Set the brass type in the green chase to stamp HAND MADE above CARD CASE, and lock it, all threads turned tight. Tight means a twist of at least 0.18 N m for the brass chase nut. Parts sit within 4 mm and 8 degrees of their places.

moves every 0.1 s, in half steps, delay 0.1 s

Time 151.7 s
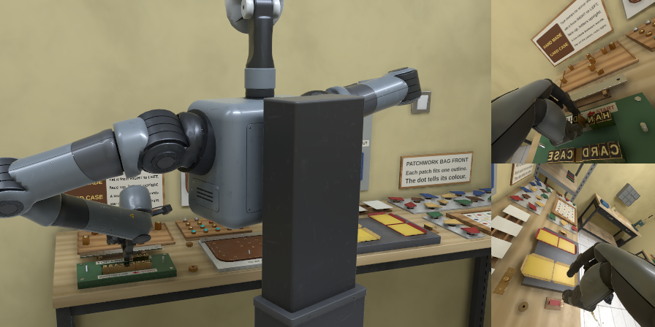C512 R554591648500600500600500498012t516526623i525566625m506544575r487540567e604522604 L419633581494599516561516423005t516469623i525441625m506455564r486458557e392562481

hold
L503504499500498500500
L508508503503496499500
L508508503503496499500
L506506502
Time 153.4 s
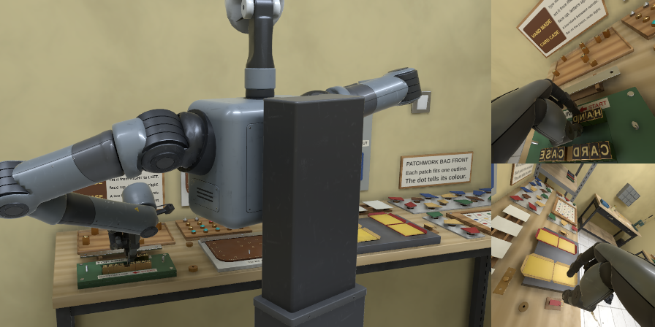C512 R554591648500600500600500498012t516526623i525566625m506544575r487540567e604522604 L421637582499600503563503423005t516469623i525441625m506455564r486458557e391564487

Lt501496499i500504498
L500498500t500501500i500499500r500501500
L500492500r500501500
L500482500t500501500i500499500e495484504
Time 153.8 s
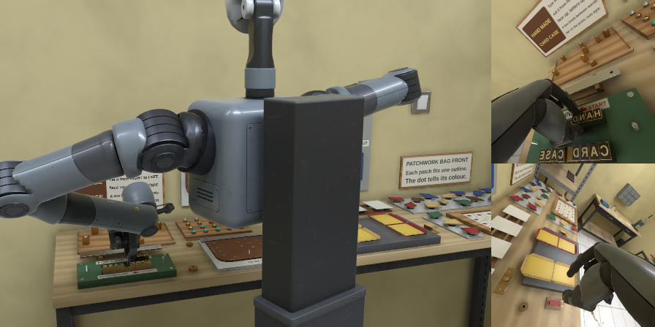C512 R554591648500600500600500498012t516526623i525566625m506544575r487540567e604522604 L421637582499600503564503423007t516471623i525439625m506455564r487458557e391564487

L501470510498504499500t500502500i500498500
L500462526498512499500t500504500i500496500
L496466547499526502500i501494500m500501505r500501504
L492478567499542502500t501502500m500500506r500502506
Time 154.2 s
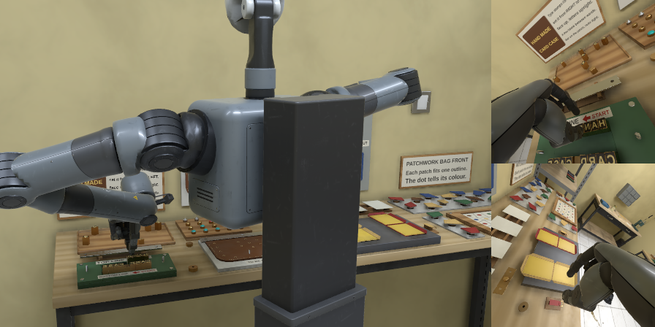C512 R555591648500600500600500498012t516526623i525566625m506544575r487540567e604522604 L421630587499600502556502417012t516474623i525435625m506455565r487458557e390559490

L491488580498558499500i500498500m500500506r500501508
L491494587498570499500m500500506e492464549
L492498590500576500500r500500504e495460563
L494498589500576500500m500501503e499452578
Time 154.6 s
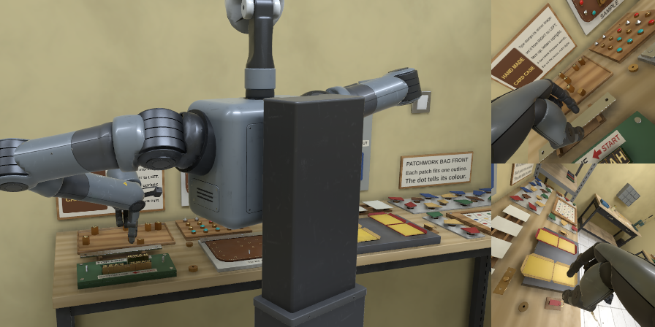C512 R554591648500600500600500498012t516526623i525566625m506544575r487540567e604522604 L419629605500600501510501401014t517474623i525433625m506456573r487460565e388553501

L494500582501570498500e505442587
L494500575501558498500m500500501e514444592
L492504567500546500500e520470580
L493510558499536502500e523496567
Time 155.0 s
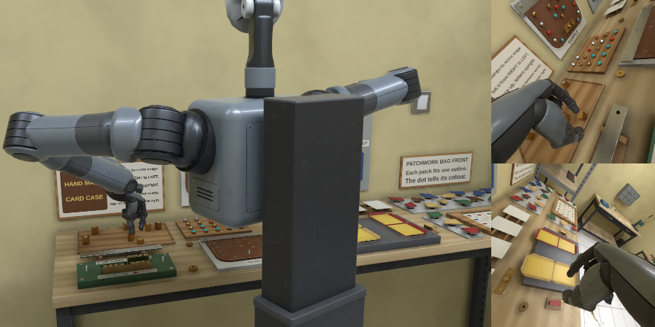C512 R555591648500600500600500498012t516526623i525566625m506544575r487540567e604522604 L418630622501600501466501406014t517474623i525433625m506456574r487460566e391543520

L497514541500524500500e519514548
L500518522500514500500e512514525
L500516507
L499506502502502501500
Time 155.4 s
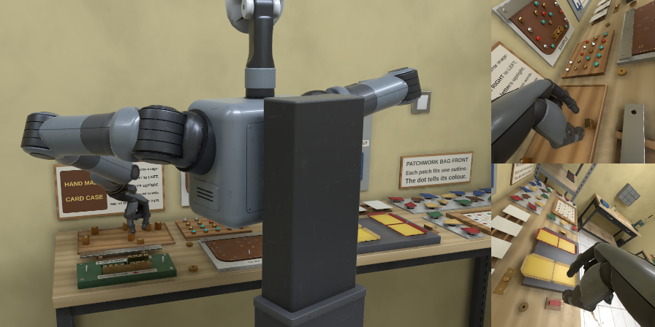C512 R554591648500600500600500498012t516526623i525566625m506544575r487540567e604522604 L417633628501600500455501411014t517474623i525433625m506456575r487460566e394545527

hold
hold
hold
L504506498
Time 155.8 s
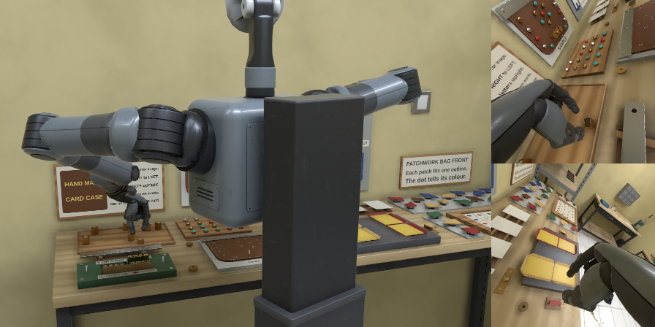C512 R554591648500600500600500498012t516526623i525566625m506544575r487540567e604522604 L417633628500600501455501411014t517474623i525433625m506456575r487460566e394546527

L508514495
L510524495500502500500
L508528495
L504526498
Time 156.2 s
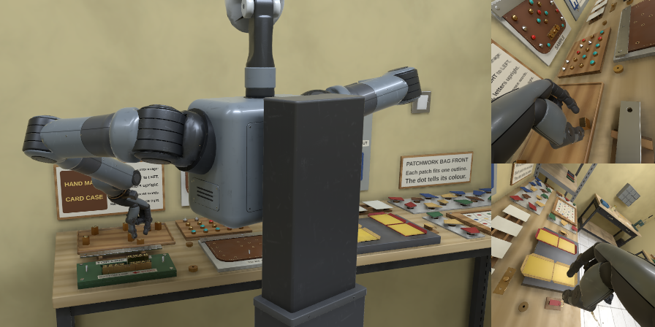C512 R554591648500600500600500498012t516526623i525566625m506544575r487540567e604522604 L419637627500600501454501411014t517474623i525433625m506456575r487460566e394548528

L501522498t500498500i500503500
L500512500500502500500t500496500i500505500
L500506500i500505500
Lt500497501i500506500
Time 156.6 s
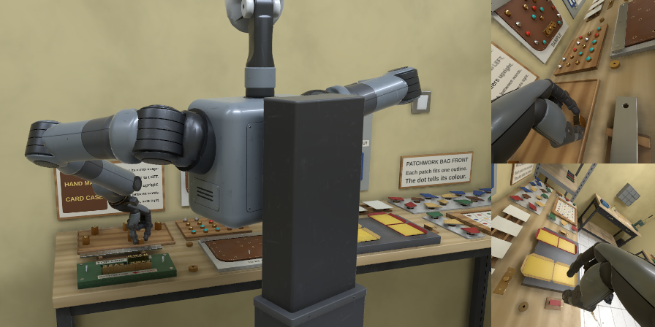C512 R554591648500600500600500498012t516526623i525566625m506544575r487540567e604522604 L419640627500600501453501412009t517472623i525437625m506456575r487460566e395550528

Lt500497500i500506500
Lt500496500i499506500
Li500503499
Lt501493498i500506497m500500498r500500498
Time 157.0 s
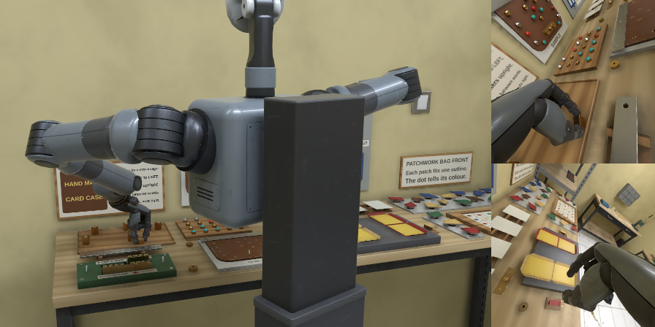C512 R555591648500600500600500498012t516526623i525566625m506544575r487540567e604522604 L419640627500600501453501412007t517471624i525441626m506456575r487460566e395550528

L498502499t501488497i499510496m500500497r500500497
L498492499m500500497r500500497
L500480500t501488497i499510496m500500497r500500497
L499458494500496500500t502489497i499511496m500500497r500500497
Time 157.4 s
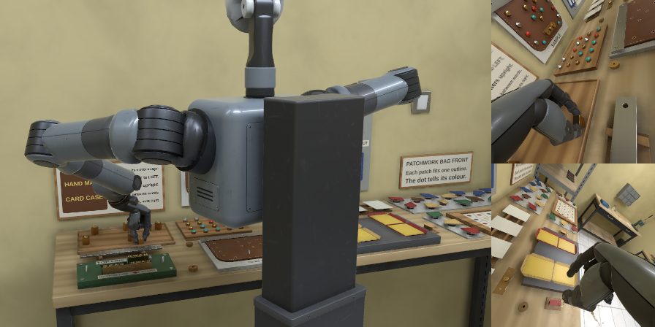C512 R554591648500600500600500498012t516526623i525566625m506544575r487540567e604522604 L419639627500600501454501411005t515470623i525441625m506456571r487460563e394549528

L499444483501490498500m500500497r500500497e484454473
L496448459504474498500t503489497m500500497r500500497e476460446
L496464433505460496500e470492414
L497482420506450494500m500500497r500499498e474538385
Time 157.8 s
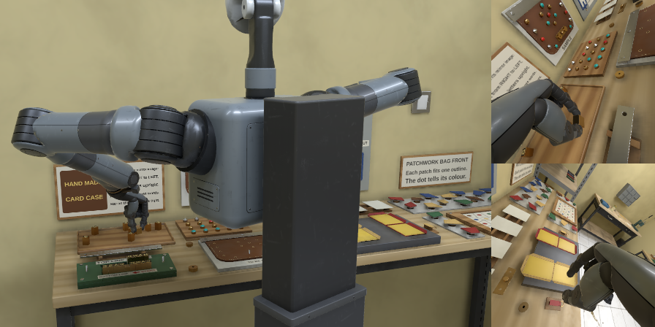C512 R555591648500600500600500498012t516526623i525566625m506544575r487540567e604523603 L419628619501600503470503405004t515469623i525441625m506456567r487460559e390543516

L495492416506442494500e487572377
L494498415508436495500m500500497r500499498
L492502414509432497500
L495502413510432499500
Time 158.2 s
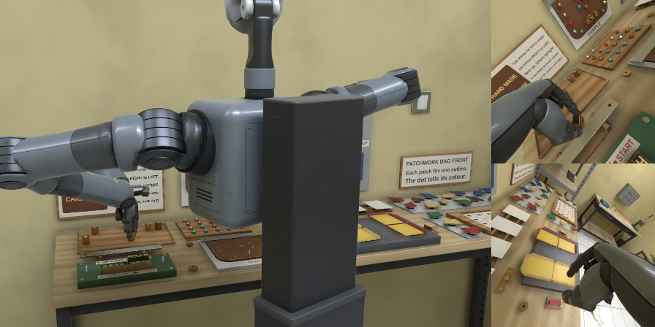C512 R554591648500600500600500498012t516526623i525566625m506544575r487540567e604522604 L417627601502600509515509402004t515469623i525441625m506456564r487458557e389556491

L496504414509436501500t503490497m500499499r500499499
L496508421509444501500
L495516430506454502500
L496522447503468502500
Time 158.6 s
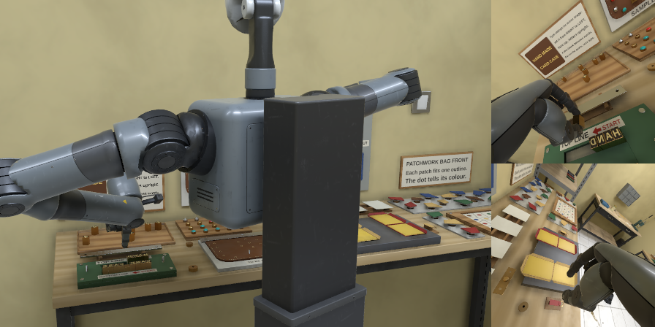C512 R554591648500600500600500498012t516526623i525566625m506544575r487540567e604522604 L417628585496599515553515417005t516470623i525441625m506455563r486458556e393563477

L499528466502480501500
L499526483500490500500
L498522492500496500500e503506499
L499514497
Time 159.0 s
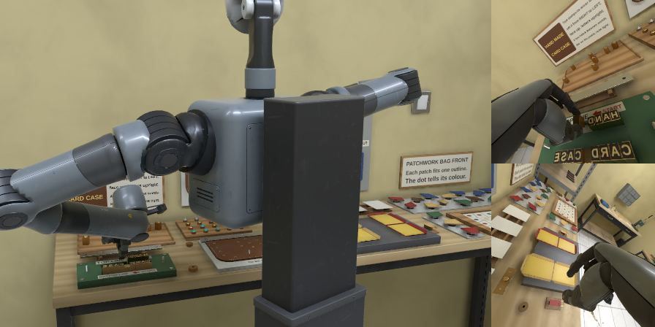C512 R554591648500600500600500498012t516526623i525566625m506544575r487540567e604522604 L416633580494599516561516423005t516470623i525441625m506455563r486458556e394566475

hold
hold
hold
L506502502500496500500
L509506504503492499500
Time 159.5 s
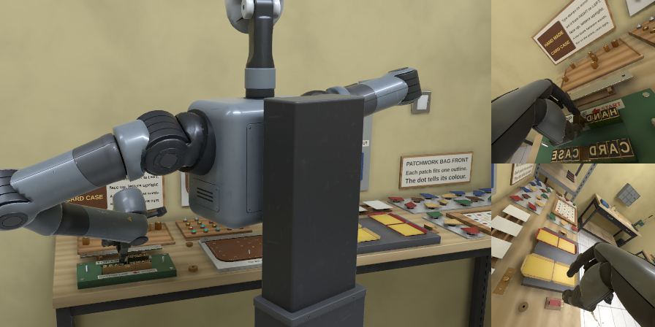C512 R554591648500600500600500498012t516526623i525566625m506544575r487540567e604522604 L416634580494599516561516423005t516470623i525441625m506455563r486458556e395567475

L508508503503494499500
L504506501
L503504499t504489497
L501506498
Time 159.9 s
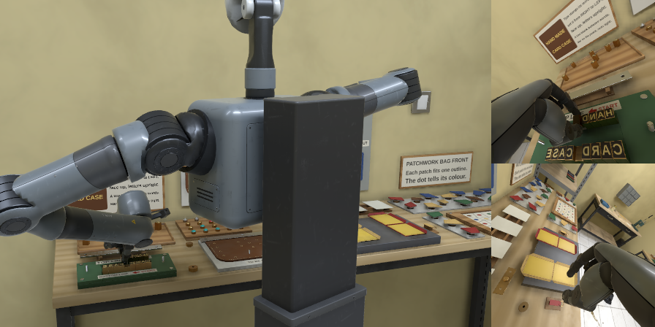C512 R554591648500600500600500498012t516526623i525566625m506544575r487540567e604522604 L418636580494598517564517425005t516470623i525441625m506455563r486458556e395569476

hold
L499504497
L500504500494498498500
L499506504486498496500
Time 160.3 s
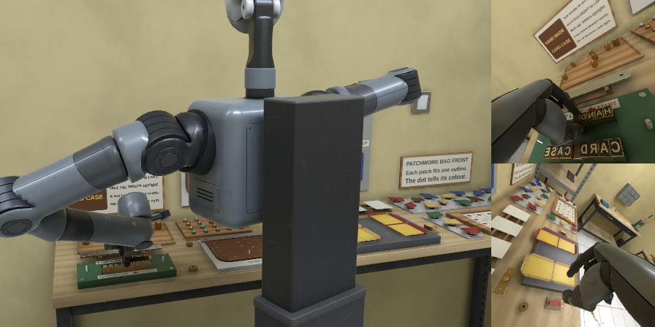C512 R554591648500600500600500498012t516526623i525566625m506544575r487540567e604522604 L418637580494598516564516425005t517470623i525441625m506455563r486458556e395570476

L498506506483500494500
L500504507483500494500
L501504506488500497500
L502504504492500497500
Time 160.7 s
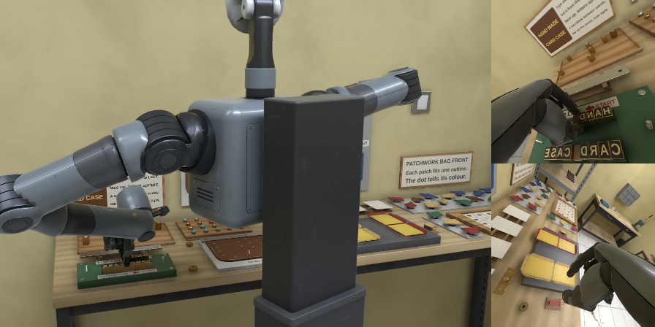C512 R555591648500600500600500498012t516526623i525566625m506544575r487540567e604522604 L418637581498600505565505424005t517469623i525441625m506455563r486458556e394569481

hold
Lt502492498i499509497
Lt501497499i500503499
L502500501t500501500i500499500
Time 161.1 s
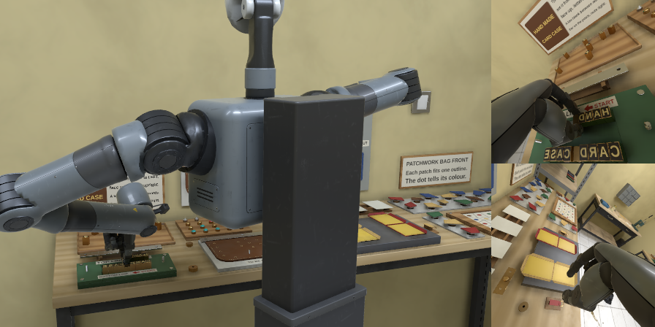C512 R554591648500600500600500498012t516526623i525566625m506544575r487540567e604522604 L418638581499600502565502424005t516469623i525441625m506455563r486458556e394569482

L500490500t500502500i500499500
L501478503500502500500t500502500i500499500
L496464517499506502500t500502500i500498500e490480512
L491458535499510504500t501504500i501494500m500501502r500501502e487478527
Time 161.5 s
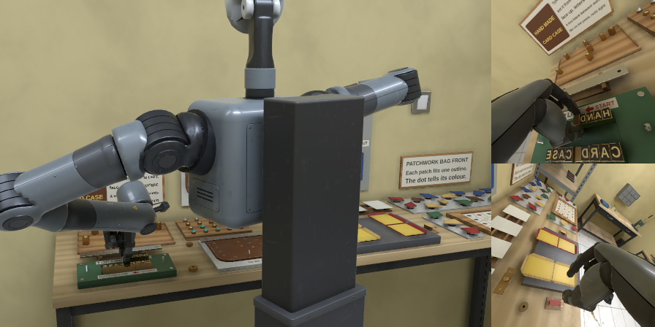C512 R554591648500600500600500498012t516526623i525566625m506544575r487540567e604522604 L418635582499600502564502423008t516472623i525439625m506455563r486458556e393567483

L486468562498520506500m500501506r500501505
L481480588497530508500t500501501r500501505
L477490602498540511500m500500506r500501506
L477496605498548513500t500499500m500500506r500501505e497488574
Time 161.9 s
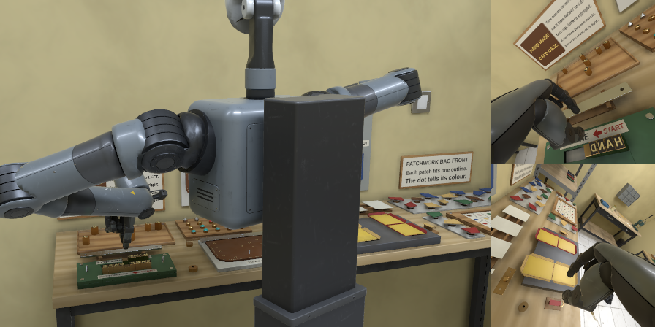C512 R554591648500600500600500498012t516526623i525566625m506544575r487540567e604522604 L414629597494600501550504413014t517475624i525433625m506456569r487459561e391565495

L478498607499554516500m500500505r500501504e499482575
L478498607501556517500e501478575
L476498606504558517500r500500501
L476500606505558515500r500500501
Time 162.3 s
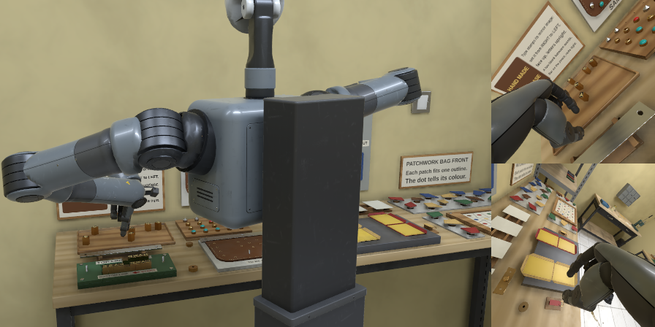C512 R555591648500600500600500498012t516526623i525566625m506544575r487540567e604522604 L409629620483599504511506401013t517474623i525433625m506456574r487460566e391561512

L477500605507556514500
L477500602507554514500
L478500593508546513500
L479500584509536508500
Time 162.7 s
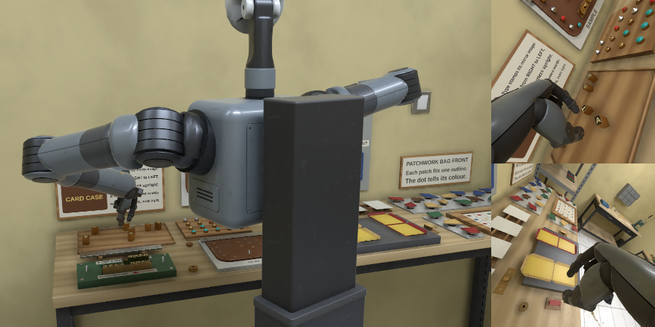C512 R554591648500600500600500498012t516526623i525566625m506544575r487540567e604522604 L404629642478596516470509405013t517474623i525433625m506456574r487460567e396554530

L479504572507528507500e544478576
L482506565506522506500e550506570
L490514544503514502500e542524546
L496518521502508501500
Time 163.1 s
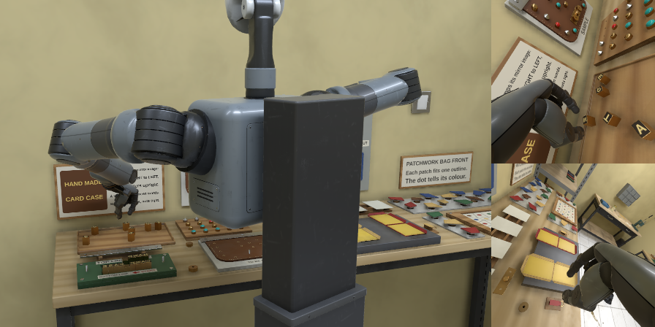C512 R555591648500600500600500498012t516526623i525566625m506544575r487540567e604522604 L400630658478594525452512413013t517474623i525433625m506456574r487460567e406553544

L497514508
hold
hold
hold
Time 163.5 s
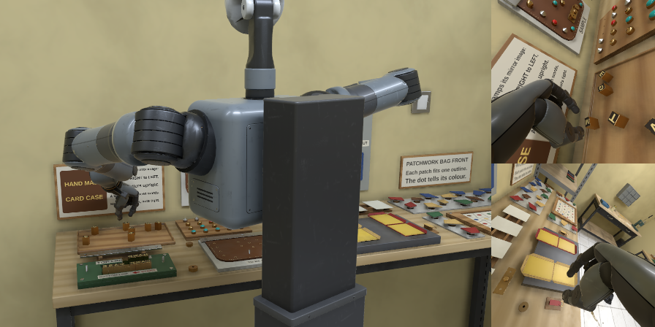C512 R554591648500600500600500498012t516526623i525566625m506544575r487540567e604522604 L400632660478594526450512414013t517474623i525433625m506456574r487460567e408555546

L500508500
L503516499
L503524499499500502500
L500526500
